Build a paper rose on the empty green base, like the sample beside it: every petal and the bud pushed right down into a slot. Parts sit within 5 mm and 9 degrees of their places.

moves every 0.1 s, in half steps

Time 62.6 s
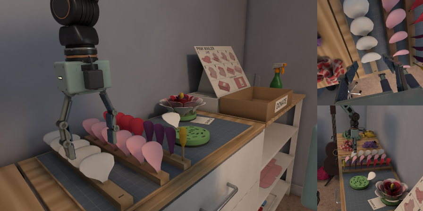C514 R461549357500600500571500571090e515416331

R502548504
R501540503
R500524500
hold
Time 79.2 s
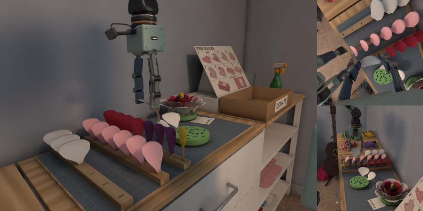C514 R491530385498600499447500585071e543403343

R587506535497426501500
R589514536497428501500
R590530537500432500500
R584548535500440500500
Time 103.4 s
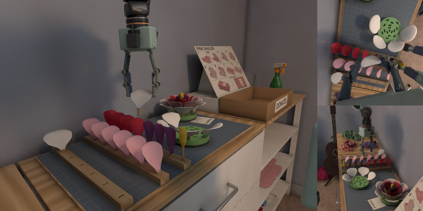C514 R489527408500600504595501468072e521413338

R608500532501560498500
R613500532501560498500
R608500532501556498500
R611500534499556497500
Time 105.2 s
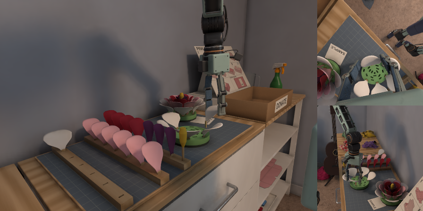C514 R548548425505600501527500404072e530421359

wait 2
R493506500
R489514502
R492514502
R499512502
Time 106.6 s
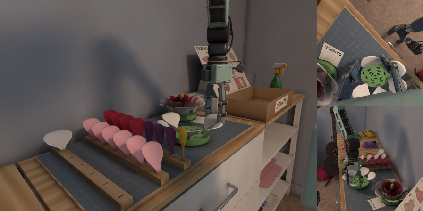C514 R548556426498600500527501404073e534424366

hold
R498502499502500501490
R498502499502500501490
hold
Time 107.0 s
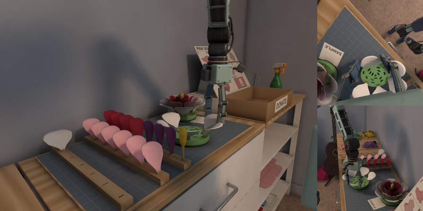C514 R548556426497600501527502404072e535423366

R498502499498500499517
hold
hold
hold
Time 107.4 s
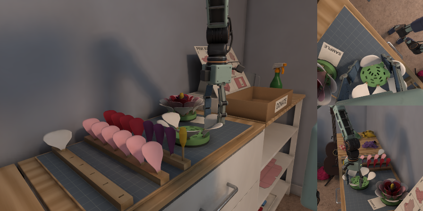C514 R548556426498600500527501404086e534424366

hold
hold
R502498501
R512486503
R516468505500498500500
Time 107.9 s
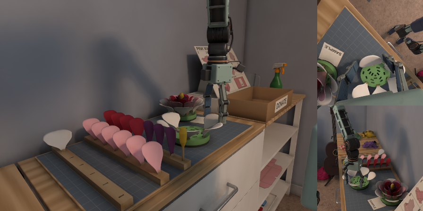C514 R549555426498600501527501404089e535423365

R489448498500488500500
R450438489501476498500
R410452480502466494500
R389476476503458492500
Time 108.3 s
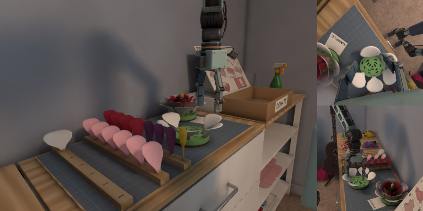C514 R543544425498600501539502408089e532417357

R380494475503452492500
R381498474504446493500
R383500475506442494500
R386500477506442494500
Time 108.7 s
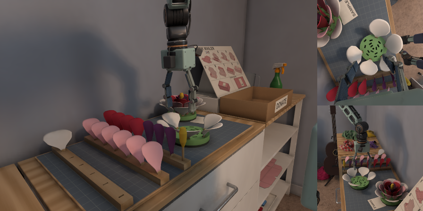C514 R517543419503600505570501429089e523417348

R386502477505440496500
R386502477507438497500
R386500477508438498500
R389500476510440499500
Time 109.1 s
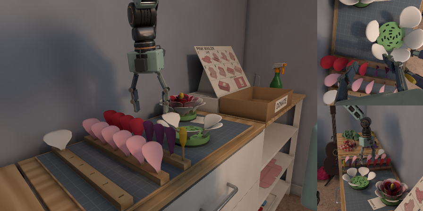C514 R489543413503599512596500473089e516420342

R385500476510438499500
R388500475509438501500
R385500476508438503500e475518487
R386500477508442503500e476522489
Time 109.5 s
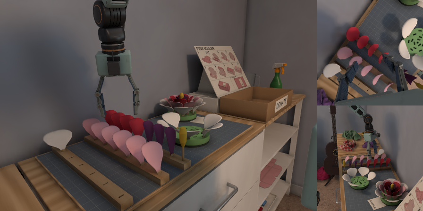C514 R467543408497598519599500514089e511423338

R380500475509444504500
R380502475508446505500
R383502475506452506500
R382506476504456505500
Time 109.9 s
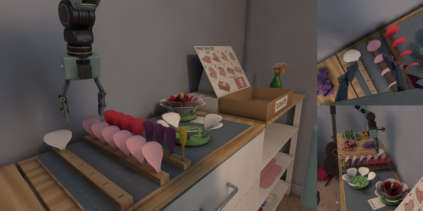C514 R438543402486597521582500557089e505430338

R400512478504468505500
R420518484504476505500
R452520490502486504500
R481518497
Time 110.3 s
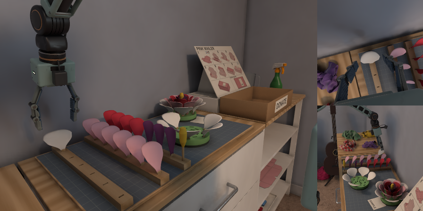C514 R421546398480596520570499571089e499440340

R497510501
hold
hold
hold
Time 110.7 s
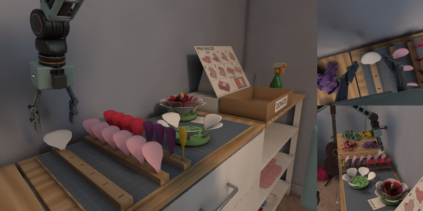C514 R420548398479596520570500571089e499441340

hold
R497520505500500500509
R494540510
R494550510
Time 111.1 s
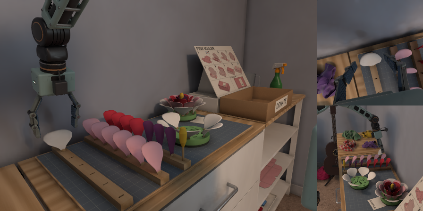C514 R420553400480596520570500571098e498444341

R493538507
R495522504
hold
hold
hold
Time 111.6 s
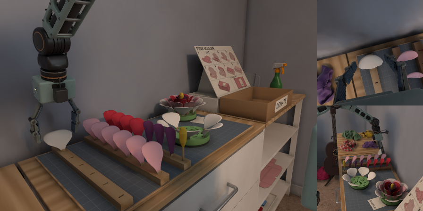C514 R419557400479596520570500571098e497448342

hold
R500500500500502500475
hold
hold
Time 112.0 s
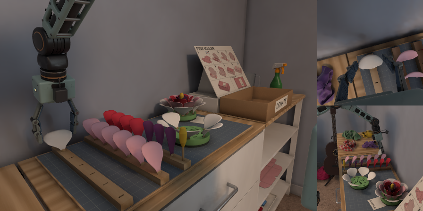C514 R419557400479596520571500571084e497448342

hold
hold
hold
hold
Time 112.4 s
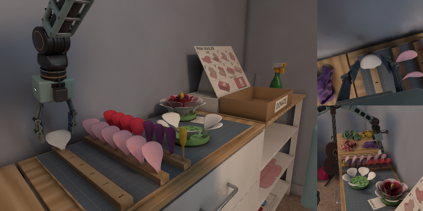C514 R419557400479596520571500571076e497448342

R500500500
R500498500
R500496500500500500496
hold
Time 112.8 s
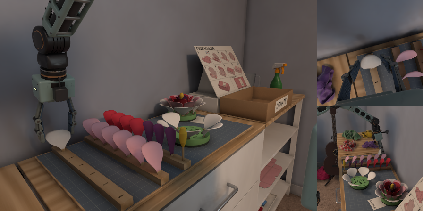C514 R419556400479596520571500571074e497448342

hold
hold
R500500500500500500496
R500500500500500500490
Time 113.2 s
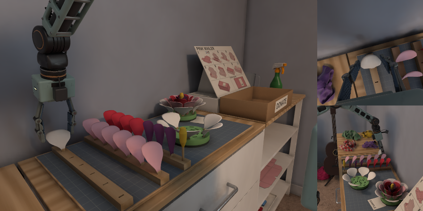C514 R419556400479596520571500571072e497448342

R500500500500500500510
hold
hold
R500500500500500500495
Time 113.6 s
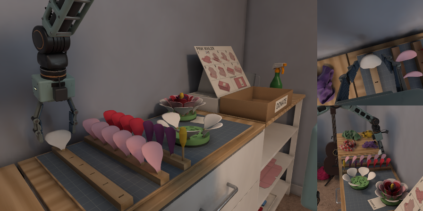C514 R419556400479596520571500571082e497448342

hold
hold
hold
hold
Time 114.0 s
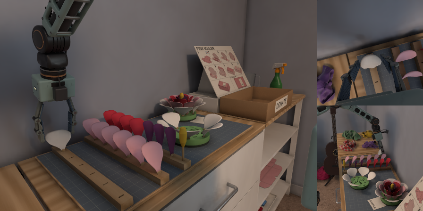C514 R419556400479596520571500571075e497448342

hold
hold
hold
R500500500500500500497
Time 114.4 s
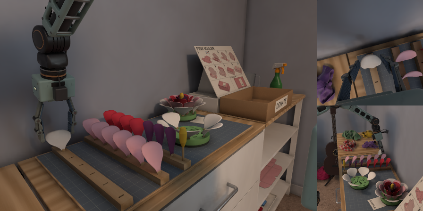C514 R419556400479596520571500571075e497448342

hold
hold
hold
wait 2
R500500500
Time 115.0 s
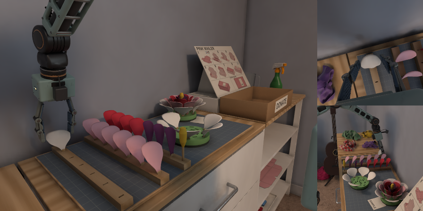C514 R419556400479596520571500571073e497448342

R500498500
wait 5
R499498502
hold
hold
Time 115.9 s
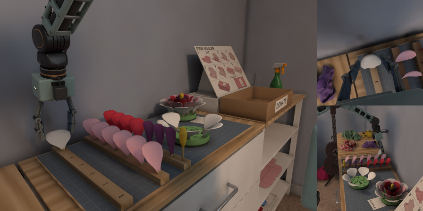C514 R419556400480596520570500571073e497448342

hold
R500498500
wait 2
R500498500
hold
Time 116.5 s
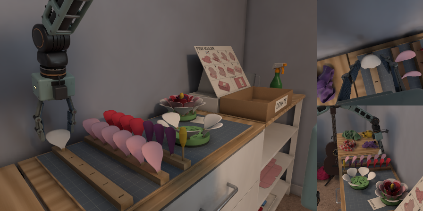C514 R419555400479596520571500571073e497447342

hold
hold
R500498500
hold
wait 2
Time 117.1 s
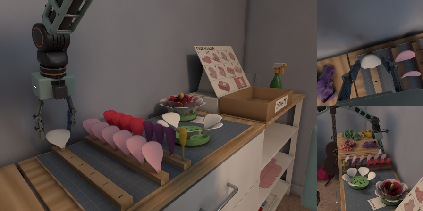C514 R419555400479596520571500571072e497447342

R500482500
R503458499
R511426502500504500500
R525408509500510500500
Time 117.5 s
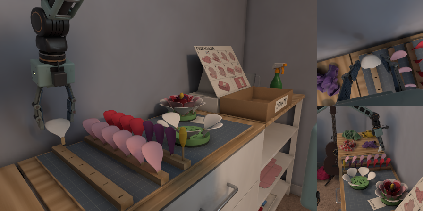C514 R420543401479596521572500569072e499441341

R554410520500516500500
R580428530500522500500
R602452537500526500500
R612474541501528498500
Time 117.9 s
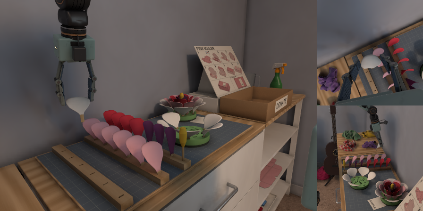C514 R439530407483595524583501556072e509426338

R614490540501530498500
R616498541501532498500
R618502543500532500500
R612500541500532500500
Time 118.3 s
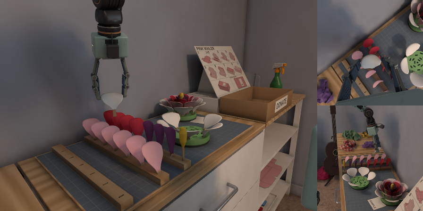C514 R460529415488595528592501539072e517417338

R615500543501534498500
R614500540501534498500
R614500540501534498500
R618500543501534498500e516490508
